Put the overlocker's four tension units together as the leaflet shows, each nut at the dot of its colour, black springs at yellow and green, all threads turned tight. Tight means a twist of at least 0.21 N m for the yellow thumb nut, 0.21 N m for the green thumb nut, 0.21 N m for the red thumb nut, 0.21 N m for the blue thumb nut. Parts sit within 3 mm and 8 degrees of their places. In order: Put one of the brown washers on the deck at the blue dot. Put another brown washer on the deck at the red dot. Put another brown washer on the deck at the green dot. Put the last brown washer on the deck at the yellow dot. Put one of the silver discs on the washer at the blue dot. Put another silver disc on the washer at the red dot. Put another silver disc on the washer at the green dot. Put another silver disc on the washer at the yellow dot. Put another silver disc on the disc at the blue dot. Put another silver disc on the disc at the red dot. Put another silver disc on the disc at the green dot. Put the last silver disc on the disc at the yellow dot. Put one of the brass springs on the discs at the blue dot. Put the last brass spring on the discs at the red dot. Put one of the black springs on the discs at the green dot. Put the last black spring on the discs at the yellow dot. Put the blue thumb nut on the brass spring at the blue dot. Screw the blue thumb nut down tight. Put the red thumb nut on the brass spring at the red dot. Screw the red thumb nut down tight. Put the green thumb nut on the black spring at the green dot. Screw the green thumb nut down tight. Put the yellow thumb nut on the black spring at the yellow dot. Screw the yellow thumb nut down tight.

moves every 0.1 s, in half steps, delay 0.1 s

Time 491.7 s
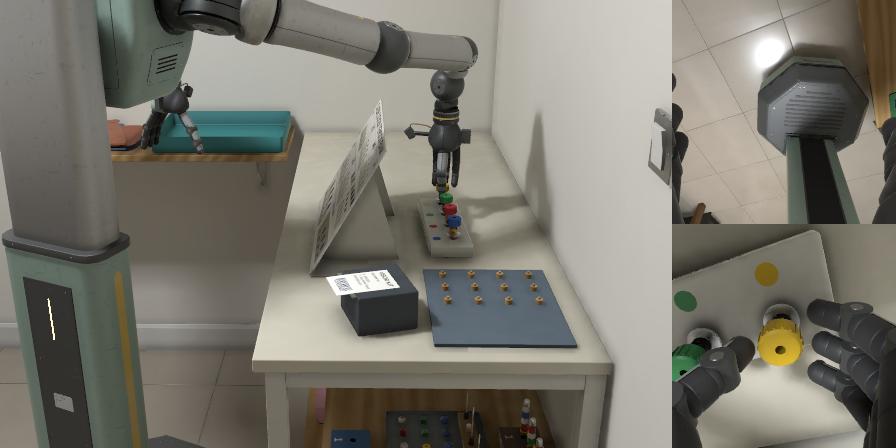C523 R559664710500600499523501597037t500472644i523523645m500526647r477523645e519574651 L396649747500600500590500456126t500576645i523426647m500426647r477426647e331544754

R496496498500386500500
R494498498500384500500
R494498496500384500500r500501500
R496496498500382500500
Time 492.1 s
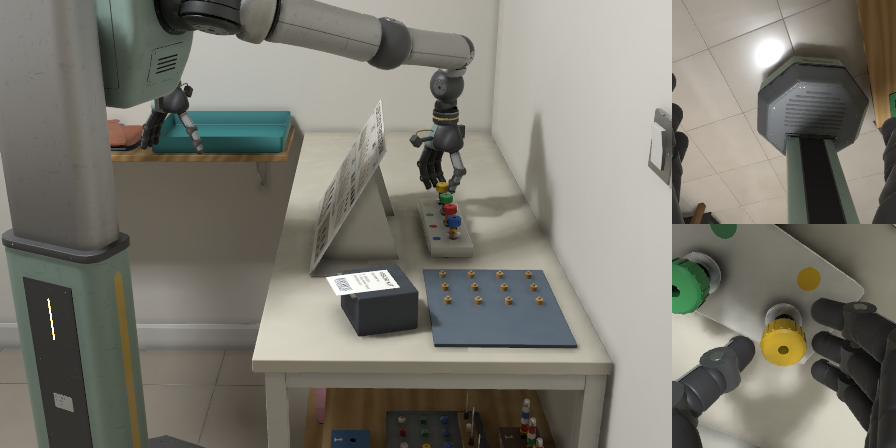C523 R558664710500600500432500573037t500472645i523526646m500526647r477525646e520572651 L396649747500600500590500456126t500576645i523426647m500426647r477426647e331544754

R498496498500382500500
R496498498500382500500
R496498496500384500500
R496498496500382500500e500480510
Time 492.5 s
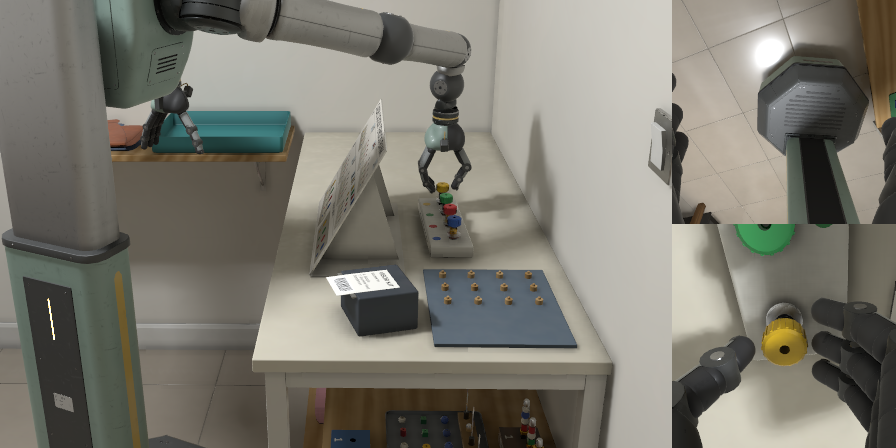C523 R558664710500600500400500494037t500472645i523526646m500526647r477526646e521570651 L396649747500600500590500456126t500576645i523426647m500426647r477426647e331544754

R498496498500384500500
R496496498500384500500
R494498498500384500500
R496498498500384500500
